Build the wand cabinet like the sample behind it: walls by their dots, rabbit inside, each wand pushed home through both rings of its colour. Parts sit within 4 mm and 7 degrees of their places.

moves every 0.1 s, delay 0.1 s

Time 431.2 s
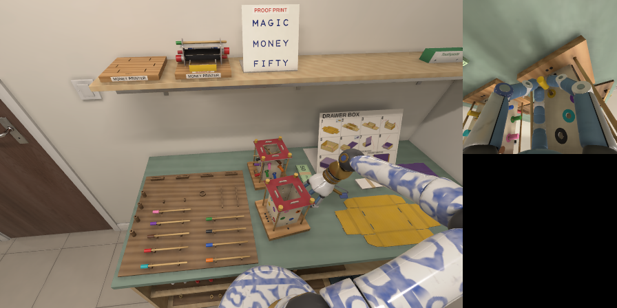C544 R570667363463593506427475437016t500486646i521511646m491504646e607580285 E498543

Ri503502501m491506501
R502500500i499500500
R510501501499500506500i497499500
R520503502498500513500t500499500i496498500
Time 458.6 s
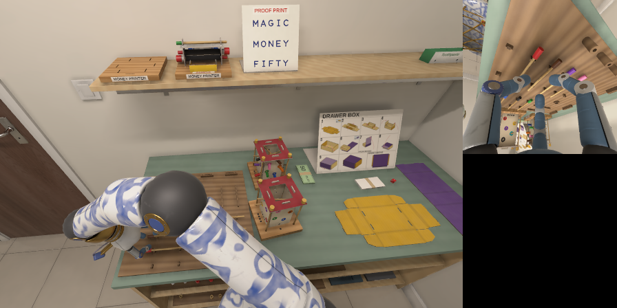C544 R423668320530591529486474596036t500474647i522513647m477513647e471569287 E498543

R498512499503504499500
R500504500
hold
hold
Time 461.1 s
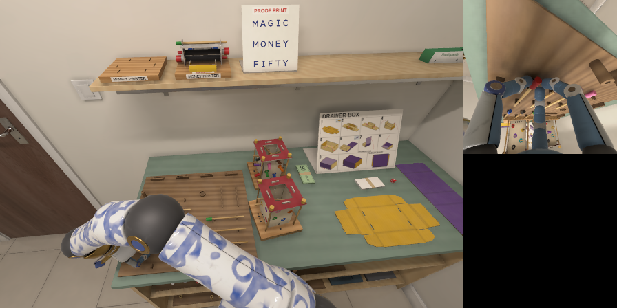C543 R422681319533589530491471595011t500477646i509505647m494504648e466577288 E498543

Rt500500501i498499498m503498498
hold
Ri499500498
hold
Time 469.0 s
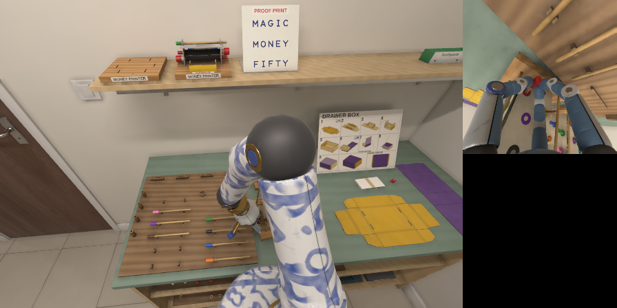C544 R520674342538591517459500591009t500477646i509504647m494502647e515544300 E498543

Rt500498499i502501499m498501499
Rt500495500i505503500m495503500
Rt500494501i509506500m490506500
Rt500497501m489507500
Rt500501500
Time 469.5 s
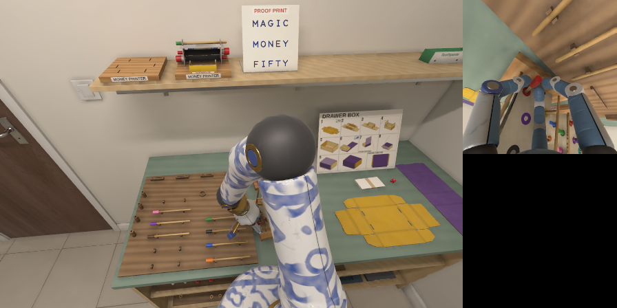C544 R520674342538591517459500591022t500472646i514507646m488506646e515544300 E498543

R498500499t500503500
R490501495502500495500t500504500
R481502491505500490500t500504500
R478504488506500487500t500504500i500501500
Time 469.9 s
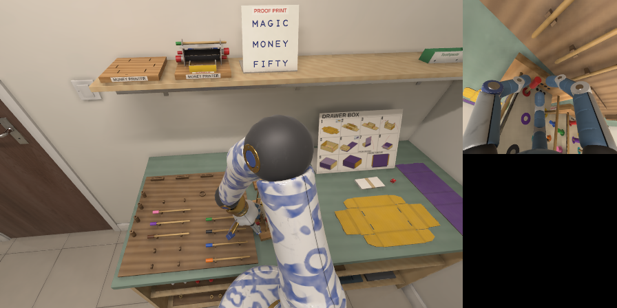C544 R517674341543588519459500591028t500475646i518510646m482510646e509546300 E498543

R483505486506500487500m500501500
R492508485505500488500
R500509486504500490500
R506506491503500494500
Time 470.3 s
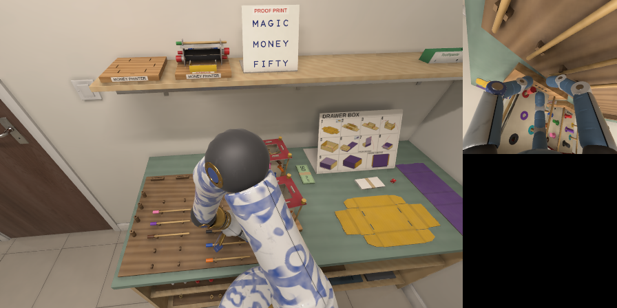C543 R512677335558578526459500591026t500479646i518511646m482511646e496553300 E498543

R508502498
R508501501500500499500
R508500503
R508500503m497500501
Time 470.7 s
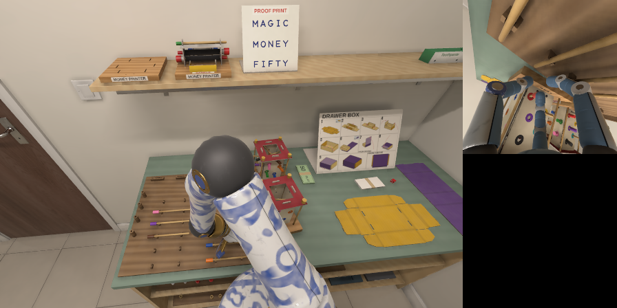C543 R515678334561574527459500591024t500479646i518511646m485510645e495553300 E498543

R508500503m495501502
R508500503
R508500504m493501503
R508500504m492501503
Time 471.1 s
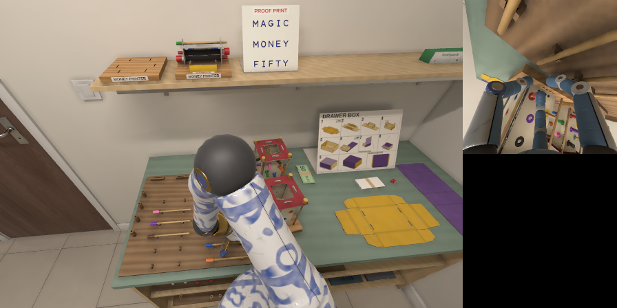C543 R518678335561574527459500591024t500479646i518511646m486510645e496553300 E498543

R507500503m492501503
R505500502
Rm493502502
hold
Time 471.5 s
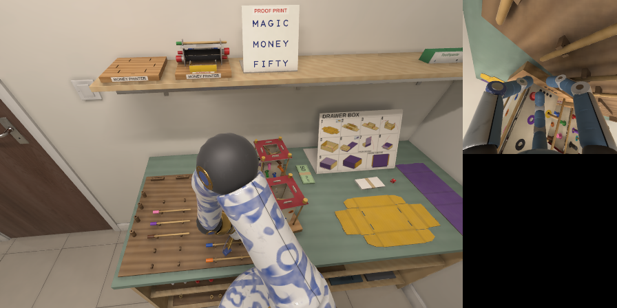C543 R520678336561574527459500591026t500479646i518510646m482510647e496553301 E498543

Rm494502502
hold
R499500499t500496500i504502500m492504501
R491499496t500495500i505503500m491504501
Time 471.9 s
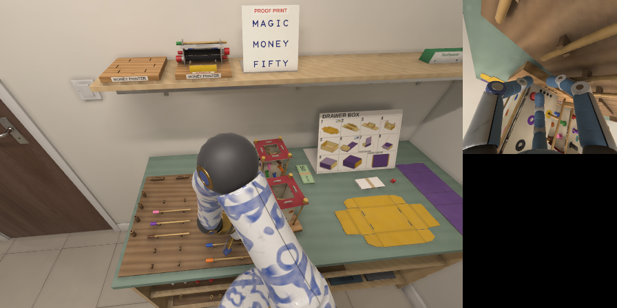C544 R520678336561574527459500591027t500479646i518511646m480511647e496553301 E498543

R481496495m491504500
R469486499m499501499
R461479506501503502500m504499499
R461482516503514508500
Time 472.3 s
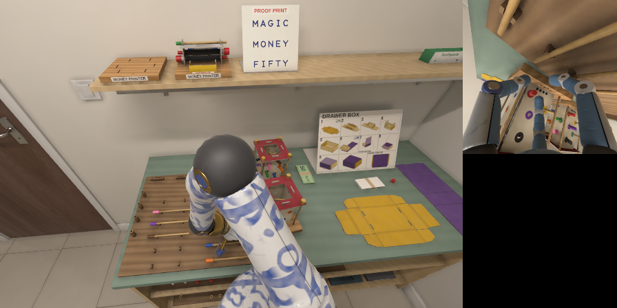C544 R510674335561575527460499592040t500474646i523513646m473515647e496551298 E498543

R464489523506526513500
R468495526507535515500
R471497525507539515500e507511521
R474498524506539513500e506514522
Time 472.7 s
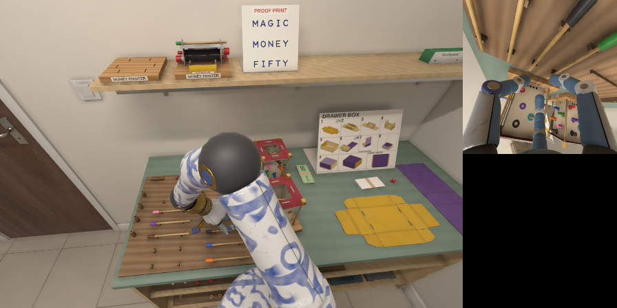C543 R494669344554584510501487599037t500474646i523513646m476513647e498554304 E498543

R475498522505536511500e503515519
R478499518503528507500
R485500513502518504500
R493500507501508502500
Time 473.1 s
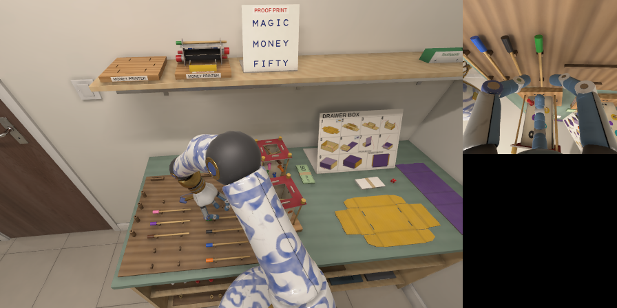C544 R484669352543590492548485587037t500474646i523513646m476513647e498560311 E498543

hold
hold
hold
R500500500
B499504500
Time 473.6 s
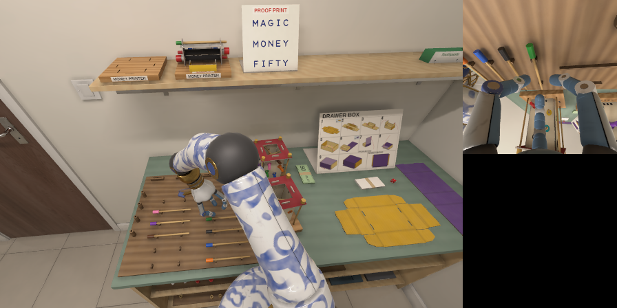C544 R483669353541591491551485585037t500474646i523513646m476513647e498560311 E498543

B497511500
B495518500
B493524500
B491529500
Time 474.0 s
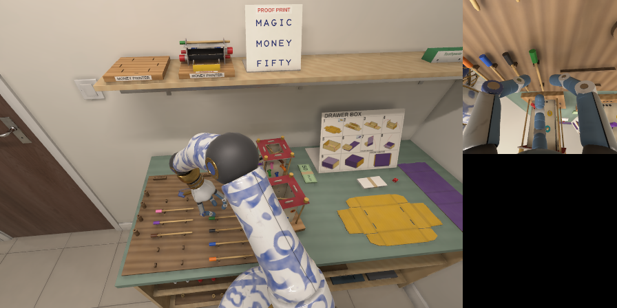C544 R483669353541591491551485585037t500474646i523513646m476513647e496560310 E498543

B490533500
B489537500
B489540500
B488542500
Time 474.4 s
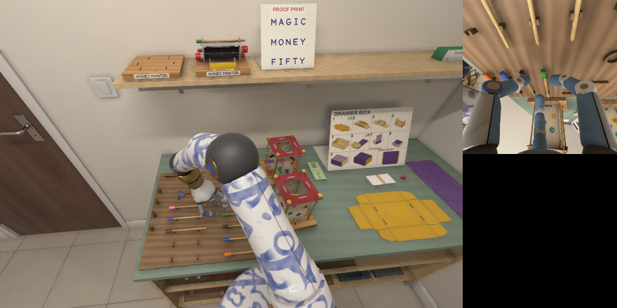C544 R483669353541591491551485585037t500474646i523513646m476513647e496560310 E498543

B488542500
B488540500
B489537500
B490535500
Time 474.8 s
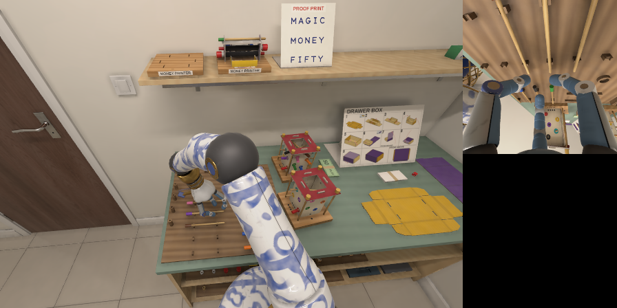C544 R483669353541591491551485585037t500474646i523513646m476513647e496560310 E498543

B491530500
B492525500
B494519500
B497512500
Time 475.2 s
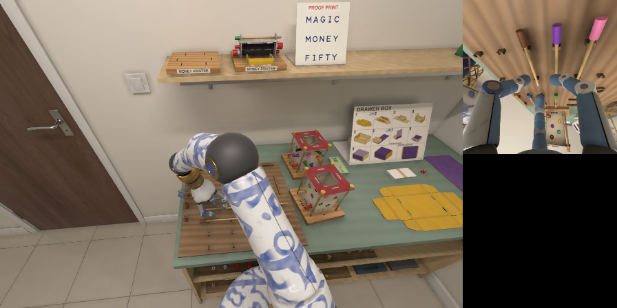C543 R483669353541591491551485585037t500474646i523513646m476513647e497560311 E498543

hold
hold
hold
hold
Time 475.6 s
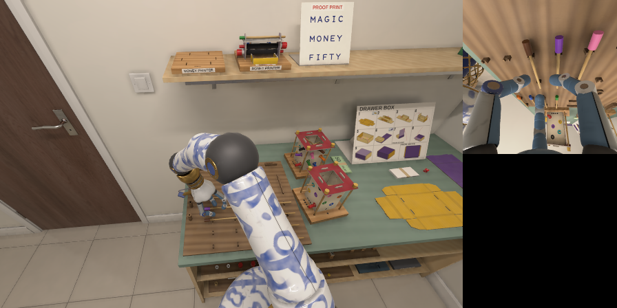C544 R483669353541591491551485585037t500474646i523513646m476513647e498560311 E498543

hold
hold
R491501504500506501500
R481501509500514502500
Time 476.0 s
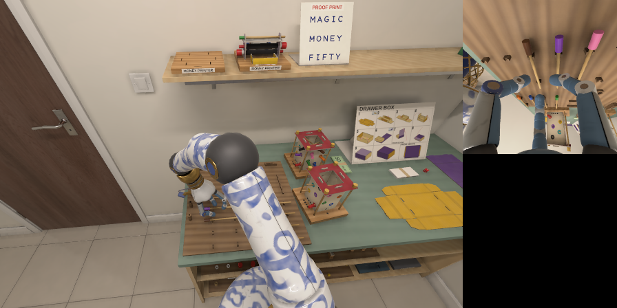C543 R482669353541591491552485584037t500474646i523513646m476513647e497562312 E498543

R476502513501519502500
R476502513501521502500
R484507509500516502500
R493511504500509501500
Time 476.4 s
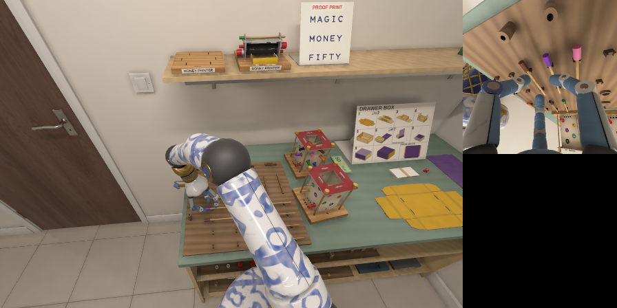C544 R472670358534592481573487567037t500474646i523513646m476513647e494570317 E498543

R498508501
hold
R500500500500500501500
hold
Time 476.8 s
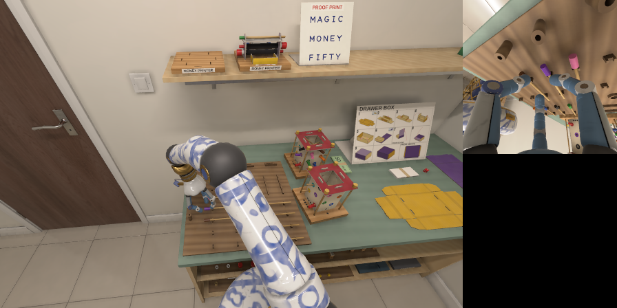C544 R471673358533592479577487563037t500474646i523513646m476513647e494572318 E498543

R501501500
R501511500
R501521500
R500520500
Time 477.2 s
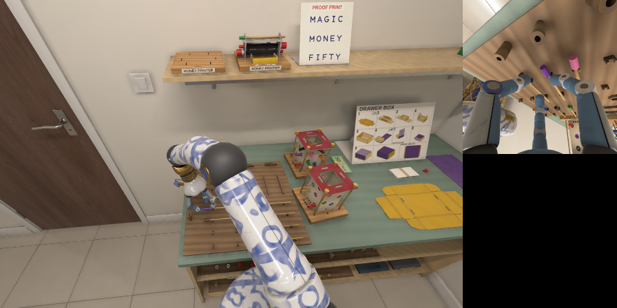C543 R471676358532592479577488563037t500474646i523513646m476513647e493574319 E498543

R500513500
R500506500
hold
Rm501500500
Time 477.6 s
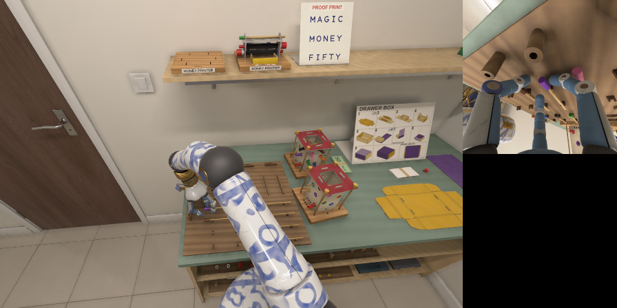C544 R471681358532592479577488563037t500474646i522513646m477513647e492576320 E498543

hold
Rt500502500i500499501m503499500
Rt500504501i498498501m505497500
Ri497498501
Rt500505500i497497500m505497499
Rt500506500i496497500m505497500
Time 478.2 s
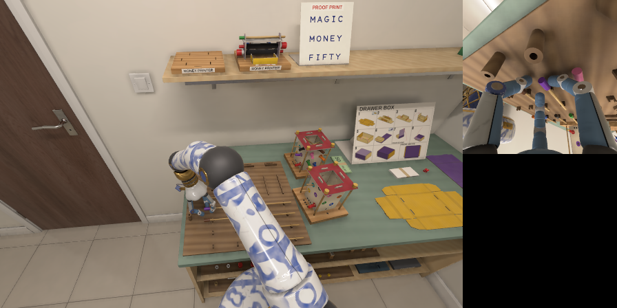C544 R471681358532592479577488563028t500478647i519512647m482511647e492576319 E498543

Rt500506500i500499500m505497500
Rt500505500i501500500m504498500
Rt500506500m505497500
Rt500506500m505497500
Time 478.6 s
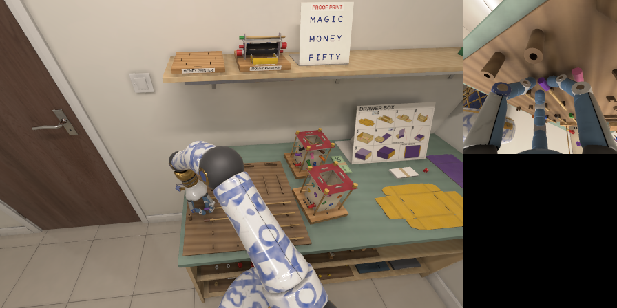C544 R471681358532592479577488563019t500485647i519512646m487508647e492576320 E498543

Rt500506500m505497500
Rt500506499m505497499
Rt500506499m505497499
Rt500505500m505497500
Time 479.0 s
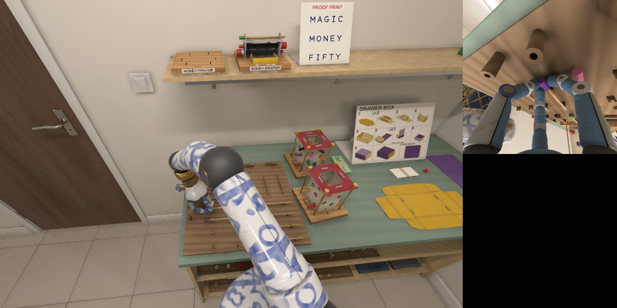C544 R471681358532592479577488563010t500492647i519512646m493504647e492576320 E498543

Rt500501500i499499500m501499500
Rt500500499m501499499
hold
hold
